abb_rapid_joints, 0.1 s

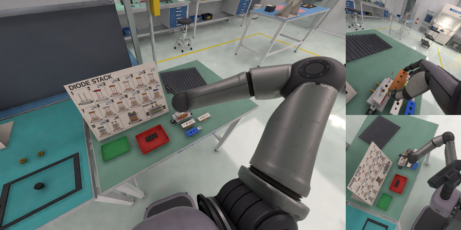R joints 138 44 33 124 65 77 -16, 498 -219 149, 45 10 -89, 20 -98 -1, 40, tips 14 6 105, 13 79 106, 6 38 53, -9 36 47. Torso joints 735. Base. Head -18 52. Camera 122 -25 601, 59 -19 -79, -31 -95 0
MoveAbsJ [137.7,43.6,33.0,124.3,65.1,76.6,-15.6], vmax, fine, tool0;
g_MoveTo 40.0;
Set_thumb [14.4,5.7,104.6];
Set_index [12.5,78.9,106.3];
Set_middle [5.6,37.7,52.9];
Set_ring [-8.7,36.3,47.2];
Set_torso [734.9];
Set_base [0.0,0.0,0.0];
Set_head [-18.0,52.0];

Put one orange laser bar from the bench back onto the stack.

MoveAbsJ [135.1,40.7,34.5,119.3,66.5,74.7,-17.8], vmax, fine, tool0;
g_MoveTo 25.3;
Set_thumb [15.4,22.5,103.5];
Set_index [13.7,63.7,107.7];
Set_middle [5.6,37.7,52.8];
Set_ring [-8.7,36.4,47.2];
Set_head [-18.0,51.9];
